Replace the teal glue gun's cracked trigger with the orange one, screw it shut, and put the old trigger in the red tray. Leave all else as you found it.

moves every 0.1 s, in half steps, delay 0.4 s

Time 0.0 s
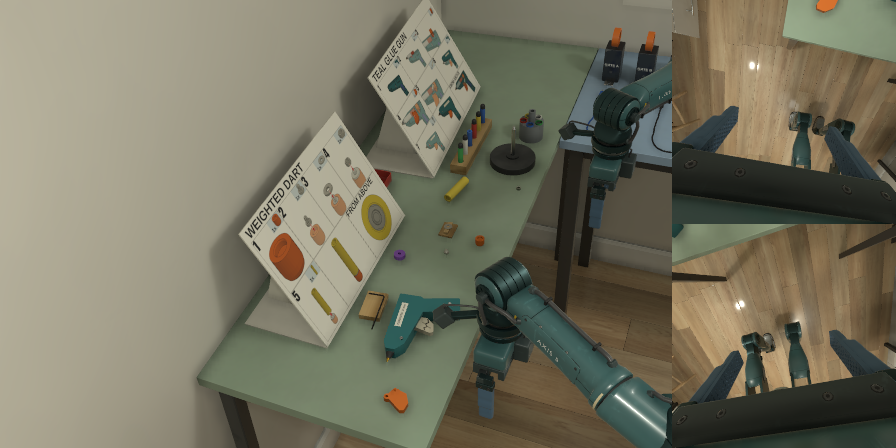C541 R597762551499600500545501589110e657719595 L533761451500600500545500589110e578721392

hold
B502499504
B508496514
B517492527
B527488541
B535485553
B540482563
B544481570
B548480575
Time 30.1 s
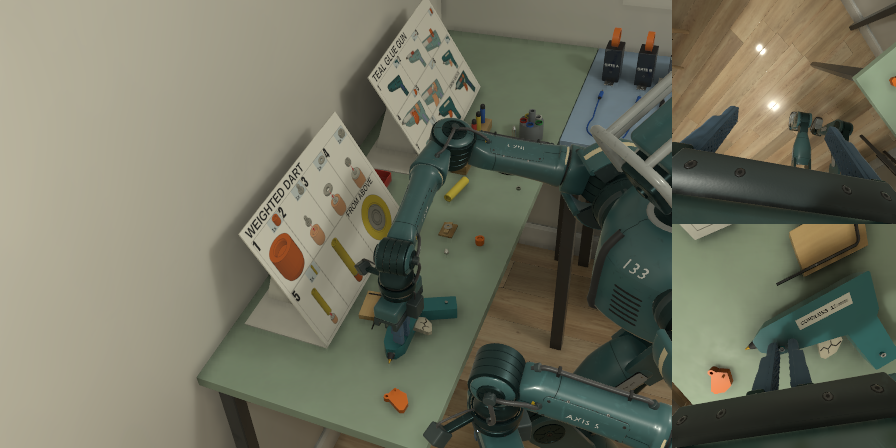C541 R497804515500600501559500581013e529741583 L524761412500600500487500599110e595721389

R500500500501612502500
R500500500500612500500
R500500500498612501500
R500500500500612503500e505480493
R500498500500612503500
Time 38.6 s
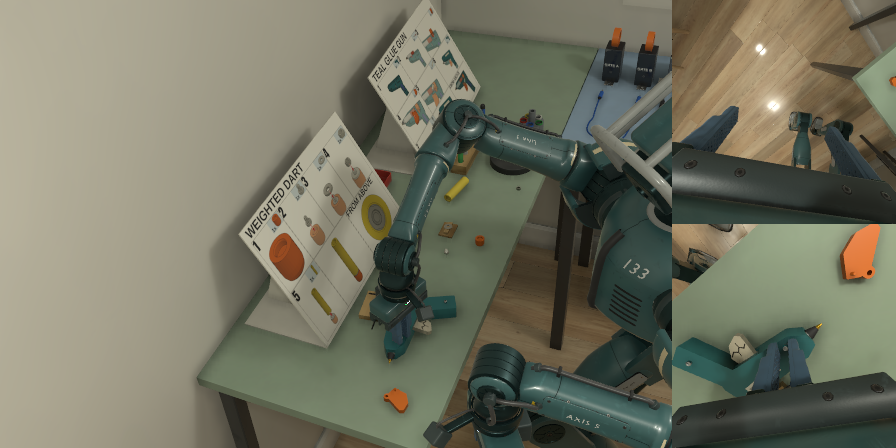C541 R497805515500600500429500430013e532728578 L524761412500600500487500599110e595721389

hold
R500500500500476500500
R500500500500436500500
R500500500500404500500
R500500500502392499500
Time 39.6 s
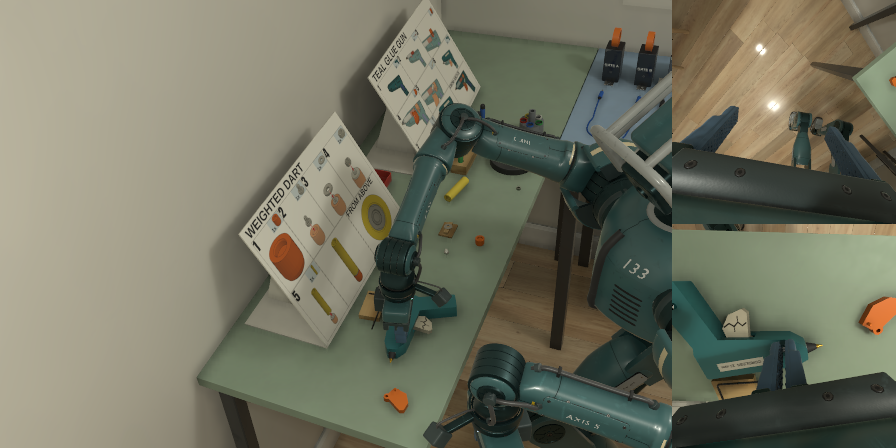C541 R497805515499600501491500400006e531731579 L524761412500600500487500599110e595721389

R500500500500392497500
R500500500500392497500
R500500500502390499500
R500500500500390500500e498508504
R500500500499392498500
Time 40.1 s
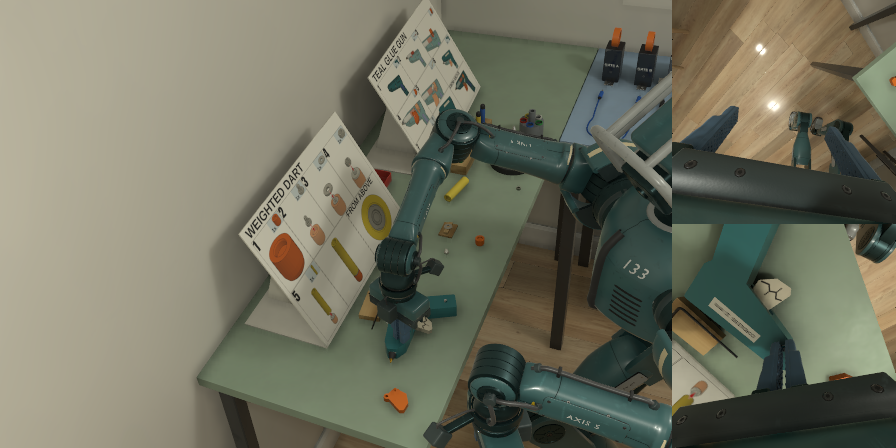C541 R497804515499600500578501437006e530736581 L524761412500600500487500599110e595721389

R500500500500392497500
R500500500500390497500
R500500500502392499500
R500500500502392499500
R500500500500392497500e500508503
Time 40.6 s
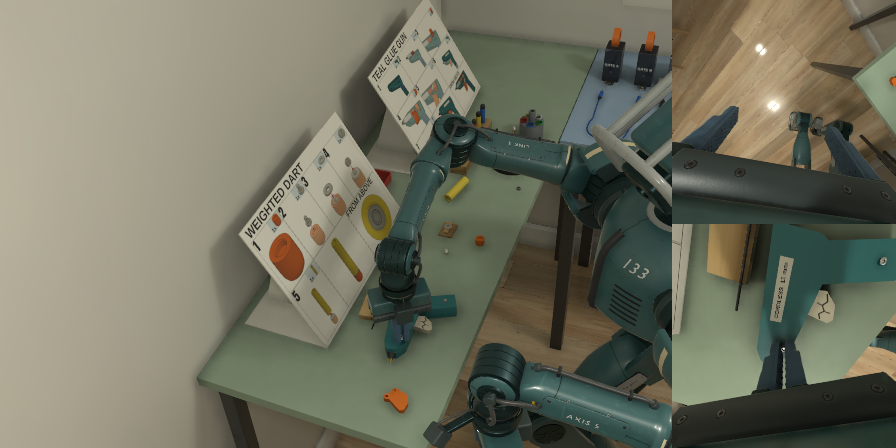C541 R497804515499600500595501530006e529739582 L524761412500600500487500599110e595721389

R500500500500390497500
R500500500500392500500
R502502499500392500500
R500502500500390497500
R500500500500390497500e499504498
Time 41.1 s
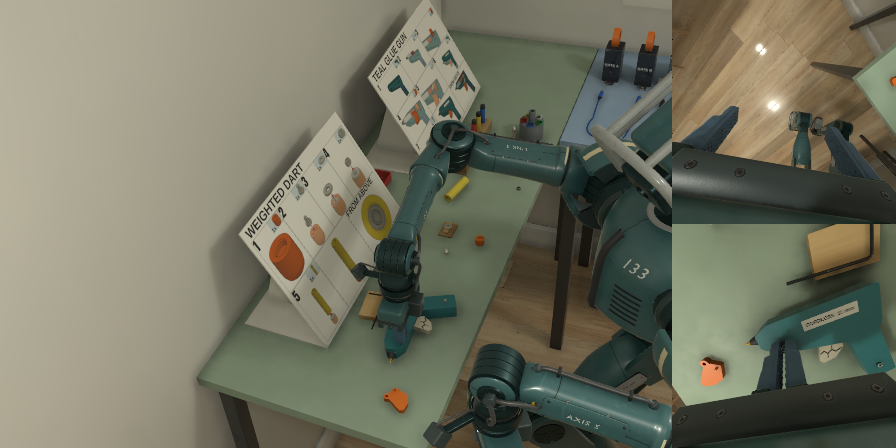C541 R497804515500600500528500596006e529743583 L524761412500600500487500599110e595721389

R500500500502414499500
R502500499500458500500
R502500499500488500500
hold
hold
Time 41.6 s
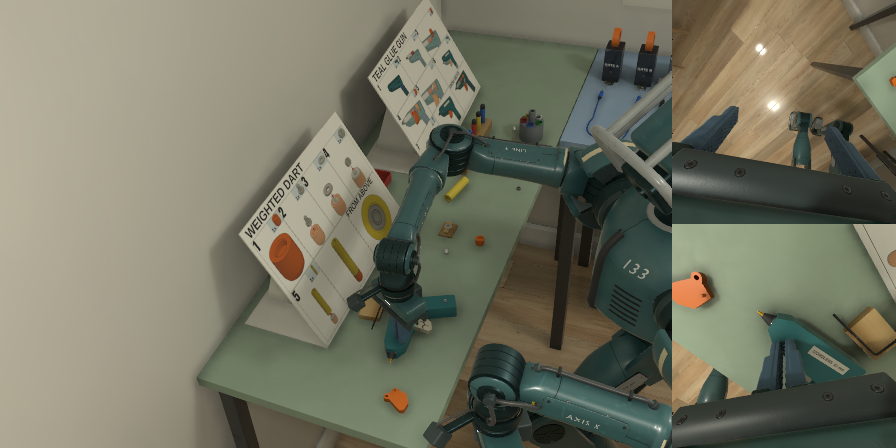C541 R497804515500600500436500577006e528745583 L524761412500600500487500599110e595721389

R500500500500502500510
R500500500500500500508
R500500500500500500500
hold
R500492500
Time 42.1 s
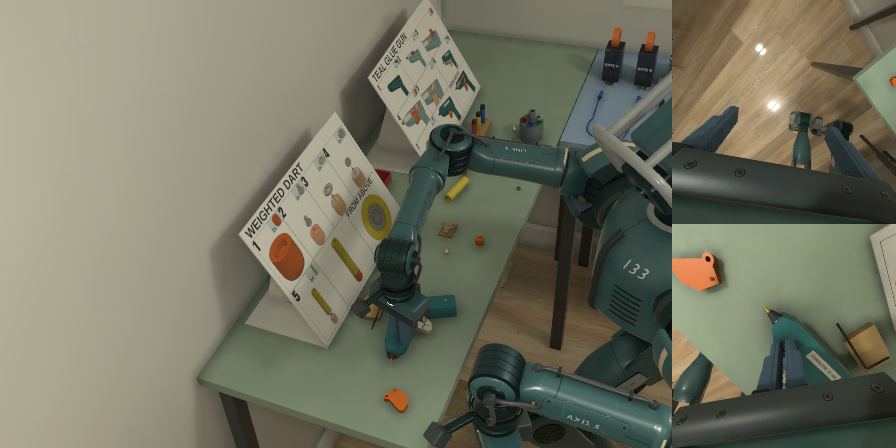C541 R497804515499600500428499569006e528745583 L524761412500600500487500599110e595721389

R500478500
R503474503500524500504
R509484508500566500500
R514496514498596501500
R515502516500606503500e509484521
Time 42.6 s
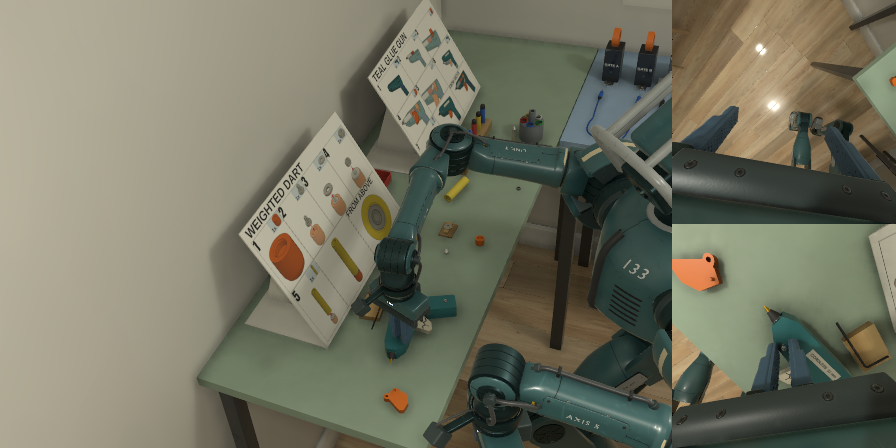C541 R497803515500600500428499570014e528745583 L524761412500600500487500599110e595721389

R515502516501608502500e509482518
R515500516500608500500e508484517
R515500516498608501500
R515500516498608501500
R517500515500610500500
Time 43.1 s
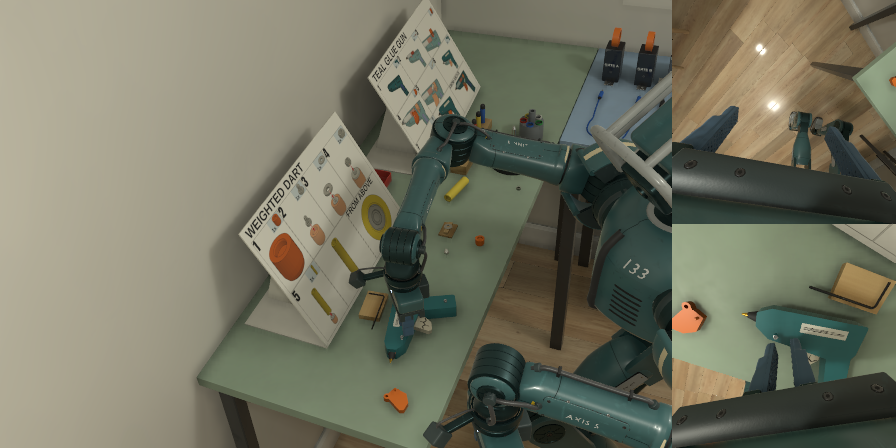C541 R500801518499600500489499599018e530742587 L524761413500600500487500599110e595721389

R514500514500608500500e511484517
R515500516498608501500e511480514
R515500516498608501500
R515500516500608500500
R517500515500608500500
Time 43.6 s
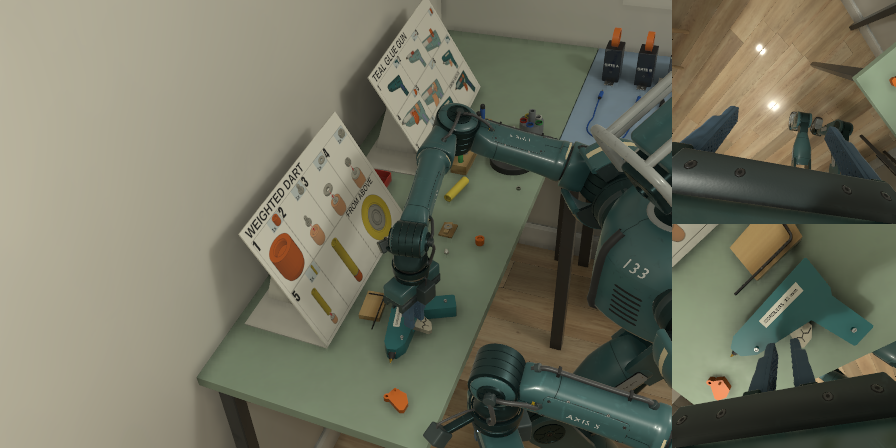C541 R504801522500600500577500564018e532739591 L524761412500600500487500599110e595721389

R517500515500610500500e513480513
R517500515500608500500e514476512
R515500516500608500500
R514500514500608500500
R515500516500608500500
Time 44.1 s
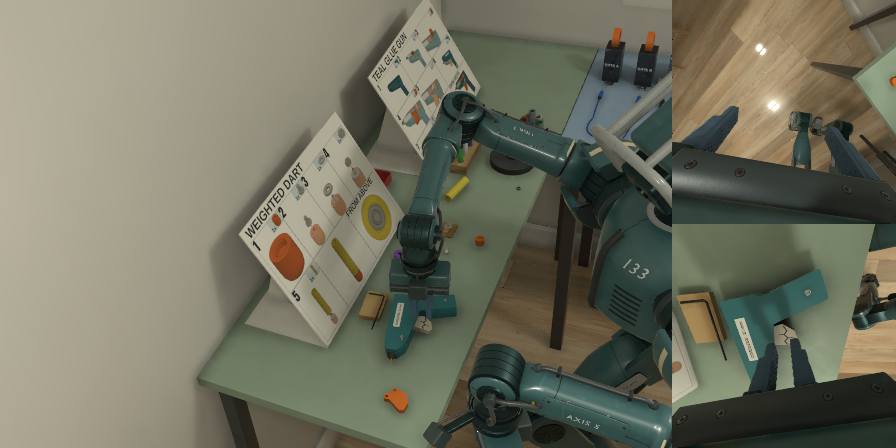C541 R509801526499600500596501472018e535735595 L524761412500600500487500599110e595721389

R515500516501608502500
R517500515501608502500e515478509
R515500516500608500500e516476507
R515500516500608500500e516476507
R515500516500608500500e516478507
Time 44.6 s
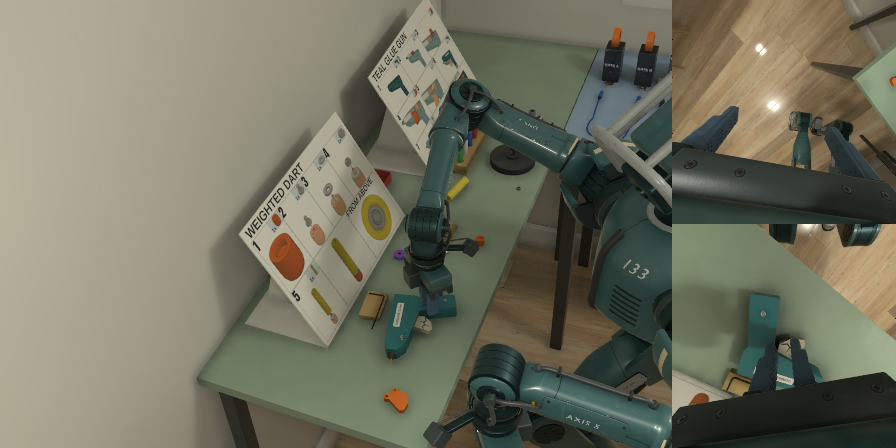C541 R513801530500600500529500404018e538730599 L524761412500600500487500599110e595721389

R515500516500608500500
R515500516500608500500
R515500516500610500500
R517500515500610500500
R512500511500586500500e516478500
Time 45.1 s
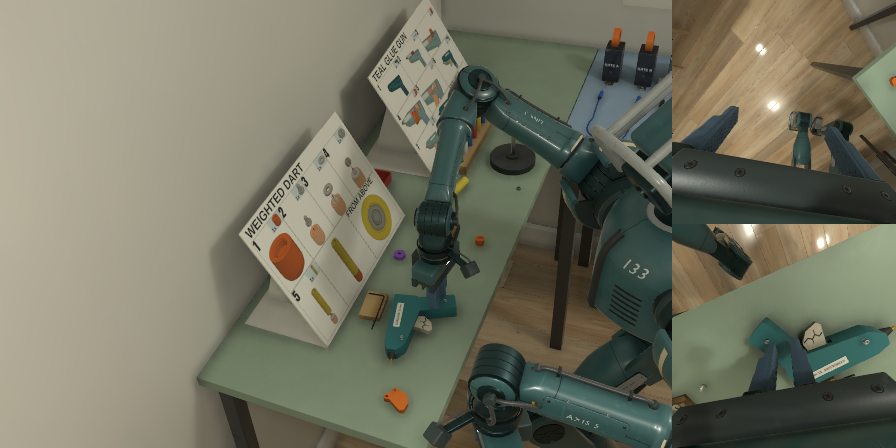C541 R517801534499600500437499422018e542724601 L524761412500600500487500599110e595721389

R507500505500542500500
hold
hold
hold
R500508500
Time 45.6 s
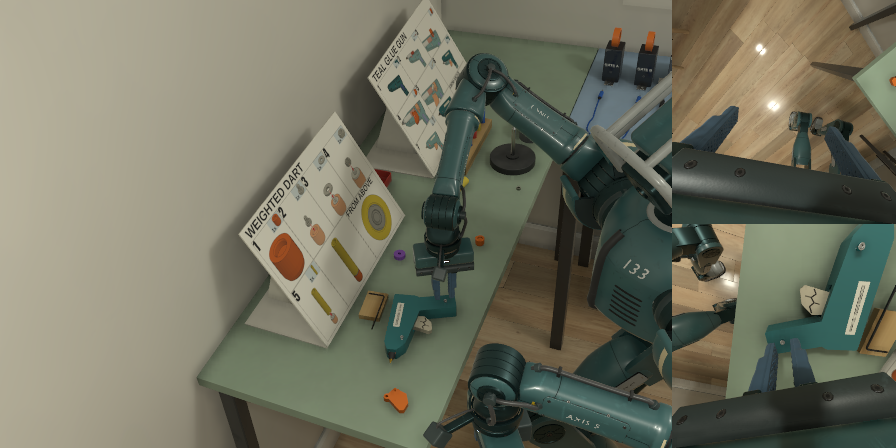C541 R520801538499600499400499498018e547719603 L524761412500600500487500599110e595721389

R502514499
R502518499
R502516499
R500512500
hold
hold
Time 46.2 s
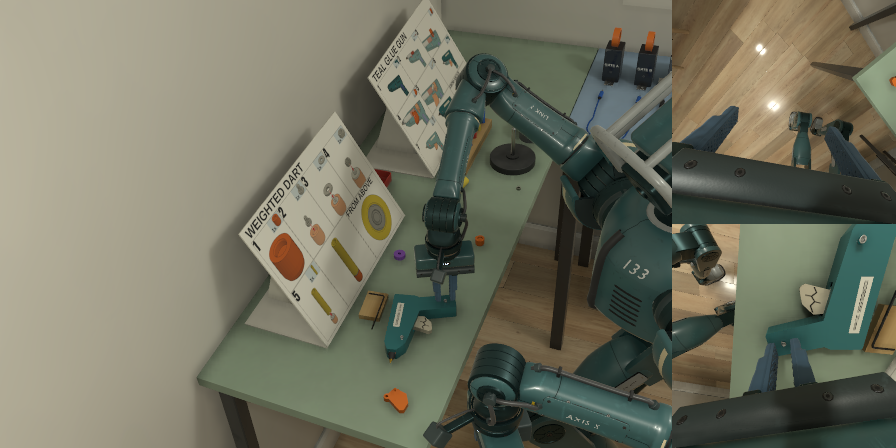C541 R521803538500600500400500499018e546719602 L524761412500600500487500599110e595721390

R500498500500500500482
hold
hold
hold
R500500500500492500500
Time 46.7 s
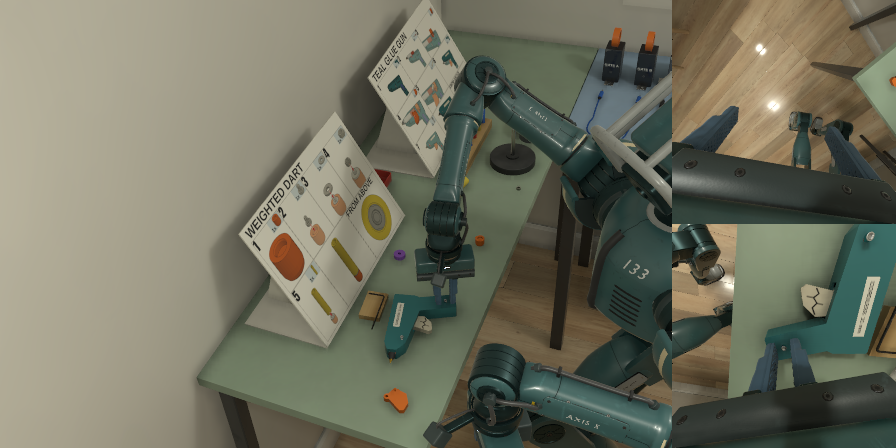C541 R521805538500600500400500499017e546720602 L524761412500600500487500599110e595721390

R500500500500454500500
R500500500500414500500
R500500500500392500500
R500500500500388500500e493520511
R500500500500386500500
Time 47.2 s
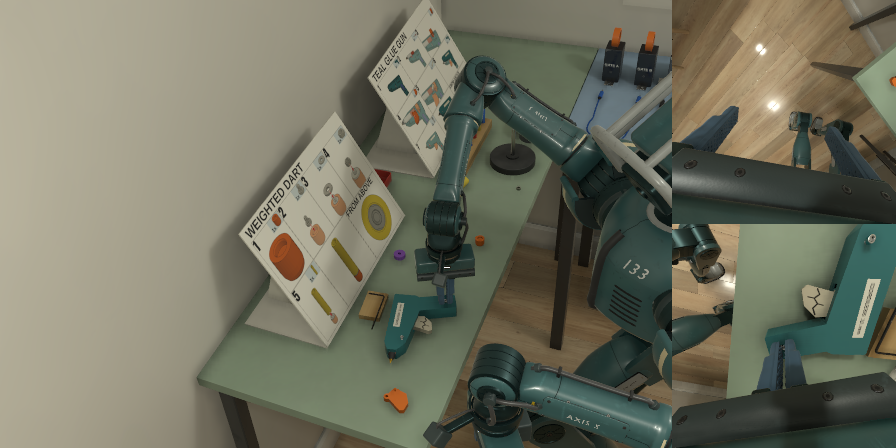C541 R521805538500600500400500493005e546720602 L524761412500600500487500599110e595721390

R500500500500386500500
R500502500499386498500e495518507
R500502500499388498500
R500502500500388500500
R500502500500386500500
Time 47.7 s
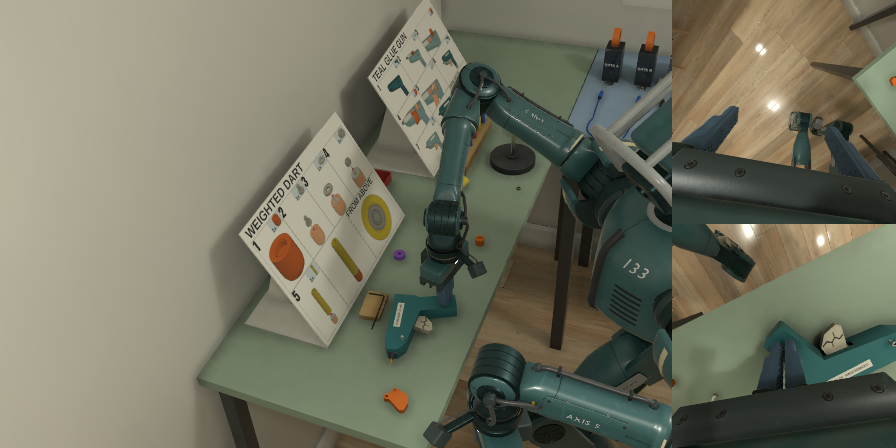C541 R521805538499600500450499413005e544725605 L524761412500600500487500599110e595721389

R500502500500386500500
R500502500500388500500e498512504
R500502500500388500500
R500502500500386500500
R500502500499386498500
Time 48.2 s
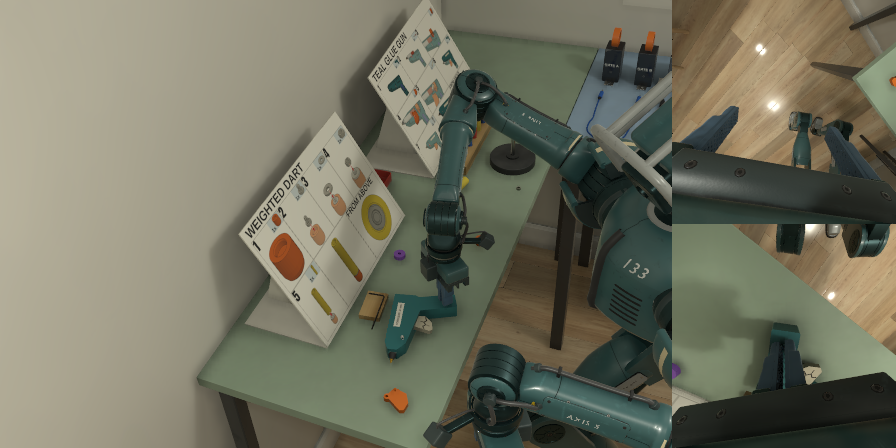C541 R521805538500600499548500412005e543730607 L524761412500600500487500599110e595721389

R500502500499386498500e497512503
R500502500500386500500
R500502500500388500500
R500502500500388500500e498512504
R500502500499386498500
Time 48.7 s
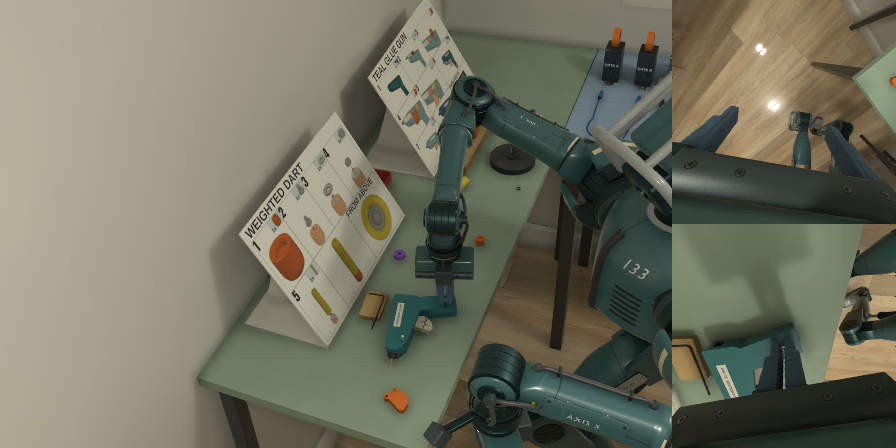C541 R521805538500600499600500496005e542735608 L524761412500600500487500599110e595721389

R500502500499386498500
R499502498500388500500e498510504
R499502498500386500500
R499502498500386500500
R500502500500386500500e498508501
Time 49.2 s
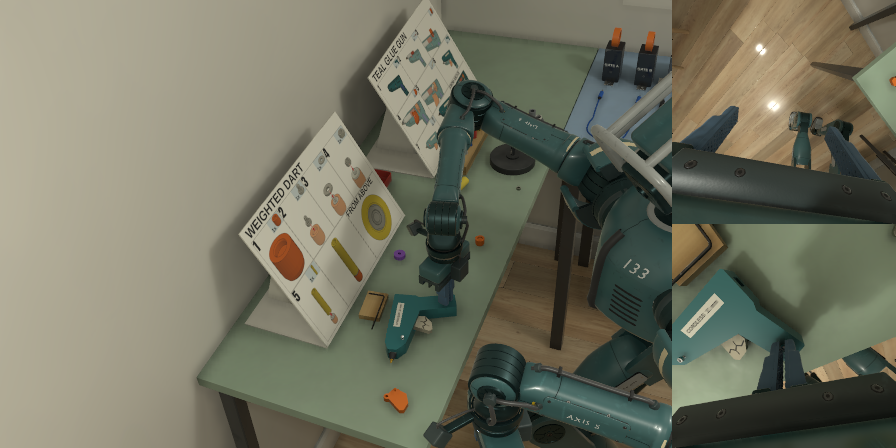C541 R521805538500600499555500583005e541737609 L524761412500600500487500599110e595721389

R500502500499386498500
R500502500499386498500
R500502500500394500500e498508501
R500502500500434500500
R500502500500474500500
